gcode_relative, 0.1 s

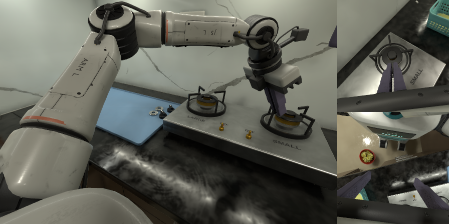R 304 27 353, 0 0 -100, 0 100 0, 128. L 639 203 137, 54 -22 -81, -38 -92 0, 6. Base. Head 54 29. Camera 124 73 354, 52 71 -48, 81 -59 0

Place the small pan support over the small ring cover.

T2 G91 G1 X0.0 Y0.0 Z0.0 A0.0 B0.0 C0.0 S27.6
